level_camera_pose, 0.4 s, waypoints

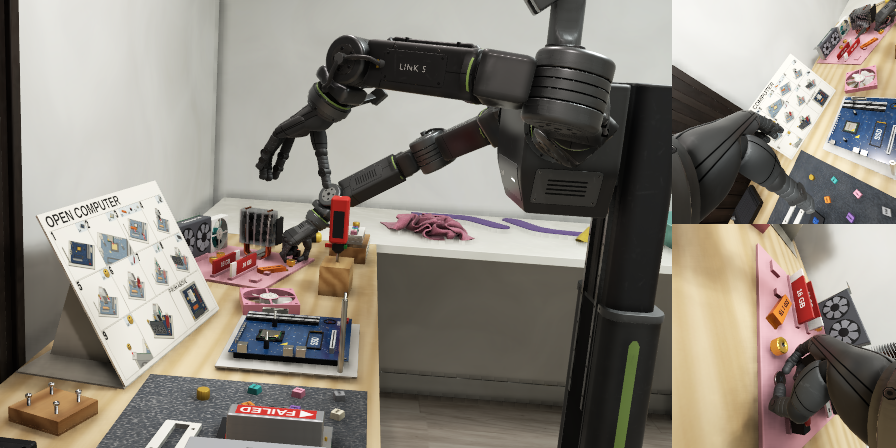R -81 506 1925, -13 97 22, -87 0 -50, 7, tips 14 25 90, 15 52 92, 5 37 58, -8 35 52, -17 34 46. L -45 162 1124, 0 100 0, 84 0 -54, 81, tips 13 10 103, 18 -89 104, 3 -90 105, -11 -90 102, -24 -88 86. Base. Camera 513, 1 20 98, 100 -6 0
R480626731487597522413500450007t500500500i500500500m500500500r500500500l500500500 L489541531500600500584500446081t500500500i500500500m500500500r500500500l500500500 B500500500

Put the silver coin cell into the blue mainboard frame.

R480622731487597522413500450000t501505498i501495498m500500498r500500498l500500499 L489541531499600500584501446081
